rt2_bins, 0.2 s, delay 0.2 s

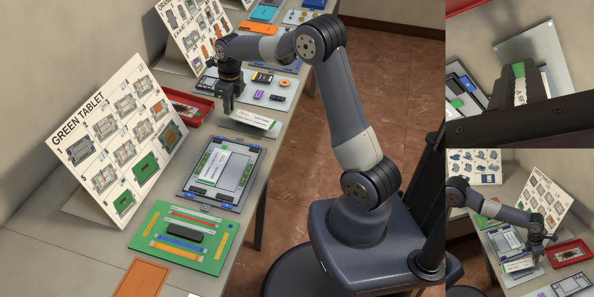R 327 -446 839, 0 0 -100, -62 -78 0, 15. Camera 541 625 1673, -13 -72 -68, -98 18 0

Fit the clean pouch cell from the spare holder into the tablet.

0 127 149 129 129 128 82 255
